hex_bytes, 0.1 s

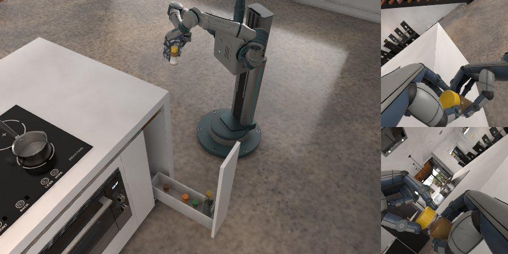R -87 991 1431, 22 2 -98, -97 -6 -22, 35, tips 14 19 122, 21 69 123, 5 69 123, -12 70 120, -27 66 108. L -83 946 1426, 1 100 -2, 98 -1 -18, 29, tips 25 -23 122, 23 -69 123, 5 -67 122, -8 -29 64, -17 -31 56. Camera 2006, 0 74 67, 100 -1 0

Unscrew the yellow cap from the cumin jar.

8007FF7FF800800800C7880080080080080080080080080080080080080080080080180180080F7F7567D497F782680D8037ED8018027EF805800800800800800800
